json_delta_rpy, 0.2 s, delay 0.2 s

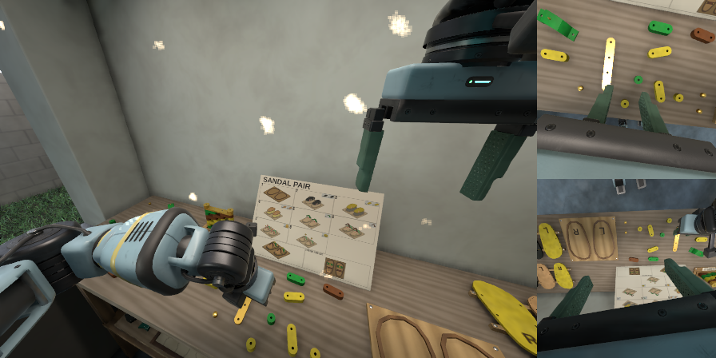R 412 -129 451, 0 0 -100, 0 100 0, 110. L 443 93 140, 32 -7 -94, -27 -96 -2, 40. Base. Camera 194 15 549, 89 15 -43, 16 -99 0

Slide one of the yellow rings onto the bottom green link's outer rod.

{"left": {"position": {"x": -19.7, "y": -42.1, "z": -15.1}, "rotation": {"roll": -0.6, "pitch": -0.5, "yaw": -6.7}}}
